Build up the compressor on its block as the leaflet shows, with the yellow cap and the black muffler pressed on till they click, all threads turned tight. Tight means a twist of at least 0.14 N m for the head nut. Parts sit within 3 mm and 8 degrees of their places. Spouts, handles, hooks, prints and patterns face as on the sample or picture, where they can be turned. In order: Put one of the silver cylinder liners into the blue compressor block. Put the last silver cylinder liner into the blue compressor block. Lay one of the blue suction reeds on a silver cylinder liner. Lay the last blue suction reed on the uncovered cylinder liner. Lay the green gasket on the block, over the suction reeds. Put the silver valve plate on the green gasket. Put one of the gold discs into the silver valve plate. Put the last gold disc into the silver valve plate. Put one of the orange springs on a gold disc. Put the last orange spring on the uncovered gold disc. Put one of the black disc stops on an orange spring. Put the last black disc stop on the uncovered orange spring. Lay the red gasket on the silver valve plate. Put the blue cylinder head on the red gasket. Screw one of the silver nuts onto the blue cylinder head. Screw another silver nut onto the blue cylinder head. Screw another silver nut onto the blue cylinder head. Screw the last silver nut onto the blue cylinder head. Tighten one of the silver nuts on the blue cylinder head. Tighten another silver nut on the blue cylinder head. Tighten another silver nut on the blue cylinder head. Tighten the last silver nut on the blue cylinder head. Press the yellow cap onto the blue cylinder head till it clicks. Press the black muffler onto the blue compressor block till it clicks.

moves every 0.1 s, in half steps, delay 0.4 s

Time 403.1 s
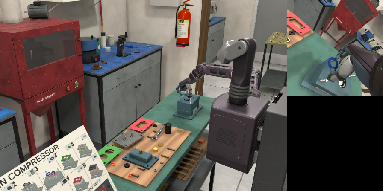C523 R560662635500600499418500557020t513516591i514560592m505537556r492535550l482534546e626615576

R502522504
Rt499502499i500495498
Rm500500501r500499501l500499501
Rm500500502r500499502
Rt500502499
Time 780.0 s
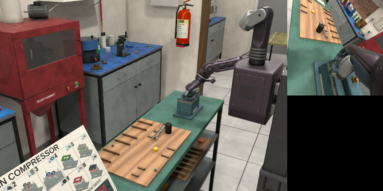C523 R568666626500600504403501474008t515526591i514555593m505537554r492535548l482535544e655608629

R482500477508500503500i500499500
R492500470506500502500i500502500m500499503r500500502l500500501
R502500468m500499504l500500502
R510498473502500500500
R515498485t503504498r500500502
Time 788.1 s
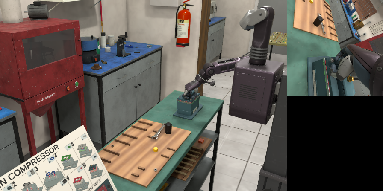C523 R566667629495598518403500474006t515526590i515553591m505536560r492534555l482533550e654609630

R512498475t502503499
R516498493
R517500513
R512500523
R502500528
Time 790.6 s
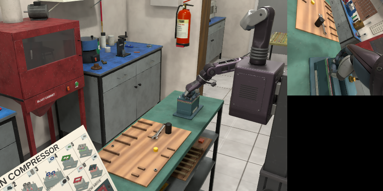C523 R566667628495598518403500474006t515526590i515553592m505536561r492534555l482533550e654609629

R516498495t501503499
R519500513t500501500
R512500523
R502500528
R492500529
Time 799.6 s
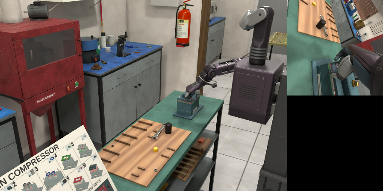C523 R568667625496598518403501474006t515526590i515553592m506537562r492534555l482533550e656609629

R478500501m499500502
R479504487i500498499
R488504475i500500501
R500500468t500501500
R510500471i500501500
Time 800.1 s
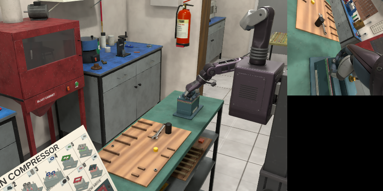C523 R566667628496598518403501474007t515525590i515553591m506536560r492534555l482533550e654609629

R515500483t502503499
R516500503
R515500519t500501500
R508500528
R498500528
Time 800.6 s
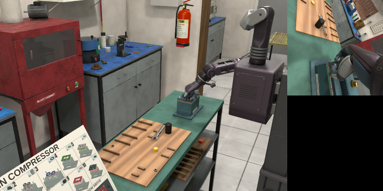C523 R566667624496598518403501474007t514525591i515553592m505536562r492534555l482533550e655609629

R488500523i500496499
R481500509i500495499
R478500499m501501501
R479504487
R488504477i500499500
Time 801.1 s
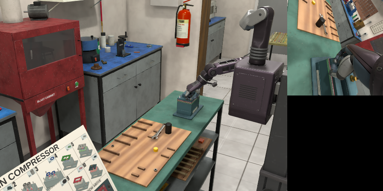C523 R568667628496598518403501474008t515526591i515557592m505536563r492534555l482533550e656609629

R500500468i500501500m500500501
R510500471
R515500485t502503499
R516500505
R515500519
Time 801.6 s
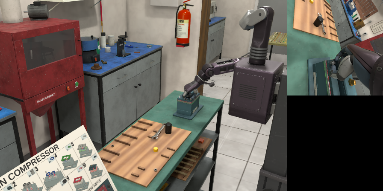C523 R565667627497598518403501475008t512523591i515552591m506537562r492534555l482533550e653610630

R508500526
R498500528
R488500523i500496499
R481500511t500499500i500495499e480498507
R478498499e480498507
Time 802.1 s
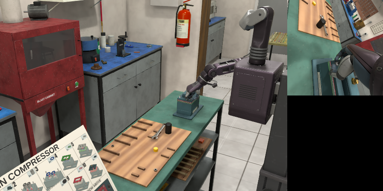C523 R568667626496598517403501474007t515526590i515556592m506537563r492534555l482533550e656609629

R479502489m499501502e484502505
R488504477i500501500
R500500470t500501500i500501500
R510500471
R515500483t502503499
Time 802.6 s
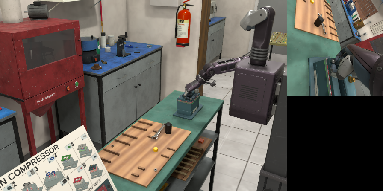C523 R566667628496598518403501474006t515526590i515552591m506536562r492534555l482533550e653609630

R516500503
R515500519t500501500
R508500528
R498500530
R488500523i500496499
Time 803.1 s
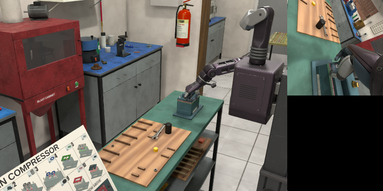C523 R567667624496598518403501474006t515526590i515553592m505537563r492534555l482533550e655608629

R481500509i500495499
R478500499
R479504489
R488504477i500500499
R498500470t501499500i500502500
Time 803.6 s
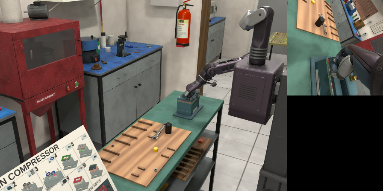C523 R567667628496598518404501474007t514526591i515555592m505536561r492534555l482533550e655608629

R507498482t502501499
R510500499
R505500510t502502498
Rt501501500
hold
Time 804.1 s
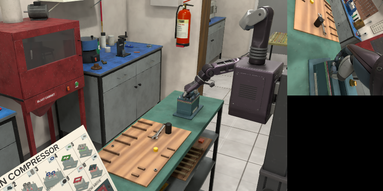C523 R566667626496598518403501474009t512523592i515554591m505537563r492534555l482533550e653609630

Rt500500501
hold
hold
R500500498
hold
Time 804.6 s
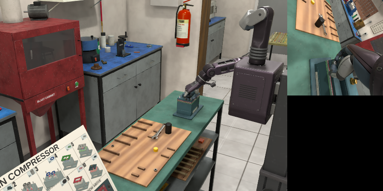C523 R566667627496598518403501474008t515525591i515554592m505537563r492534555l482533550e654609629

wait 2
R500476496
R495456488t499497500i499503500
R483460463500498500500
R471484434498496498500
R462502410496494498500i500501500
R455512399496494498500
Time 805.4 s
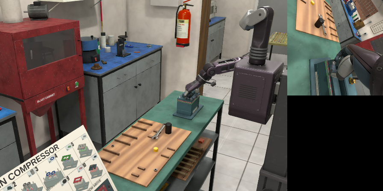C523 R566663626496598518403501474009t515524591i515555592m505537563r492534555l482533550e655608629

R455518393496494498500
R455520393496494498500
R455520391496494498500e408540498
R455518391496494498500
R455518391496494500500
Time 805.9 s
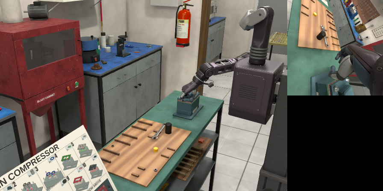C523 R557663605497599515405502470012t514522591i514557592m505537563r492534555l482533550e641614632

R455518391496494500500
R455518393496494498500
R455518393496492498500
R457520393496492498500
R455518391496494498500e404524446
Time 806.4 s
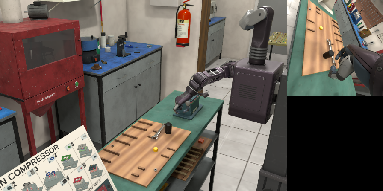C523 R546668578497599511406501465012t514522591i514557592m505537563r492534555l482533550e617626628

R455518393496494498500e402506442
R455518393496494500500e406494440
R457518393496494500500e413496434
R457518393496494500500e423506423
R455518393496494498500e434516416
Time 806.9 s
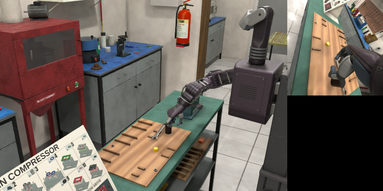C523 R534673552499600508408502460012t514522591i514557592m505537563r492534555l482533550e592633615

R457518393496494498500e442518410
R457518393496494498500e453524405
R457518393496494500500e463524402
R457518397494494500500
R462516406496494500500
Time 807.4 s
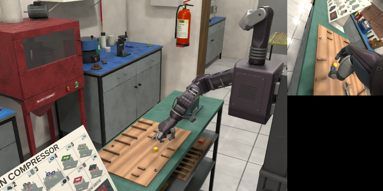C523 R523678525500600505411502455012t514522591i514557592m505537563r492534555l482533550e572635595

R471512430496496500500
R479508453
R490504477498498500500
hold
R500500500
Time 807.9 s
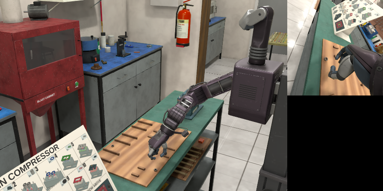C523 R513682501501600501413502451012t514522591i514557592m505537563r492534555l482533550e564638572

hold
hold
hold
R502500500
R502502502
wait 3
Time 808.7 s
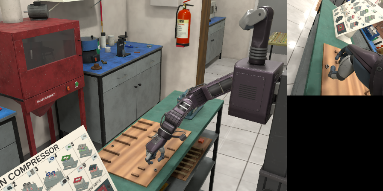C523 R511683498501600501413501450012t514522591i514557592m505537563r492534555l482533550e564638569

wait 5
R502518500e510518495
R502536502e519534491
R502544502500502500500
R500538500
R500532498
R500526498
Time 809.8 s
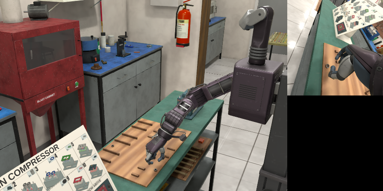C523 R512685498501600501413501450012t514522591i514557592m505537563r492534555l482533550e566642569

R502516500
R502506500
hold
Rt500505500i500495501
hold
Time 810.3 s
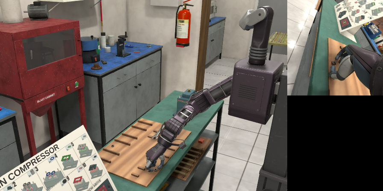C523 R512693499501600501413501451012t514522591i514557592m505537563r492534555l482533550e568645567

hold
Ri501495500
Ri500495500
Rt500501499i500495500
Rt500498499i500499500
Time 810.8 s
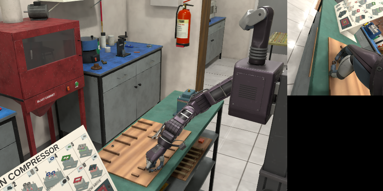C523 R512694498501600500413501451006t514526591i515554592m505537563r492534555l482533550e568645567

Rt501501499i501498499m500500499r500500499l500500499
Rt501503498m500500497r500500497l500500498
Ri501497499l501500498
Rt500504499i500497499m500500497l501500498
Ri500496499m500500497r500500498l501500498
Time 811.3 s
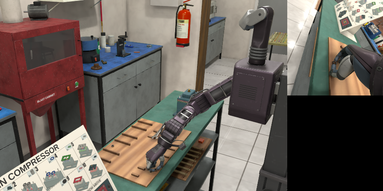C523 R512694499501600500413501451005t514526590i515550591m505537563r492534555l482533550e568645567

Rr500500498l500500498
Rm500500497r500500498l500500498
R500488502r500500498l500500498
R502468506500502500500m501500498l500501498
R506454524500508502500
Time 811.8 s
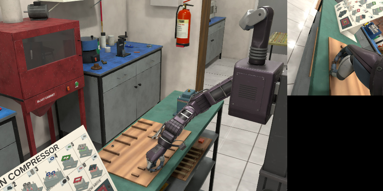C523 R512694499501600500413501451003t514527590i515549591m505537558r492534551l483533547e568645567

R514460555500518500500t501504499i501496499m500501498r499501499
R522470585500526500500
R527474602500532500500e524490587
R529474608500534500500e517464597
R529474610500534500500e511442601
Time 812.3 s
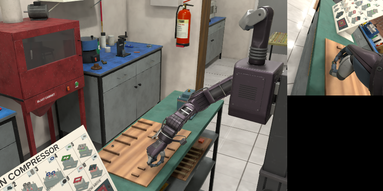C523 R513687504501600500410501456003t514527590i515549591m506537555r492534549l482534544e568644573

R529476610502534498500e513430597
R532476612502536498500e514420591
R530476612500536498500e520414585
R529476610500536500500e525410578
R529474610500536498500e531408570
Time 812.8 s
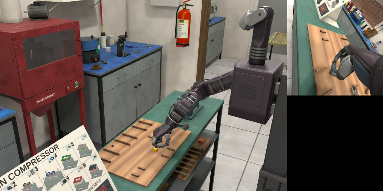C523 R520680530500600500402500483003t514527590i516549592m505538554r491535549l482534544e573636596

R531474610502536498500e534408560
R533474608502534498500e546416559
R537474608502534500500e554424553
R541474605500536500500e563442548
R545474605500538498500
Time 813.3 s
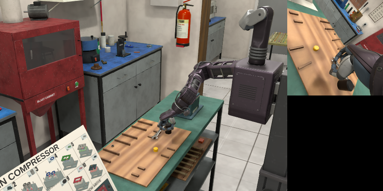C523 R528674559500600500401501514003t514527590i516549592m505538554r491535549l482534544e581614615

R549474601500536498500
R551474599502536500500
R555476597502536500500e588480532
R559474596502536498500
R562474594500536498500
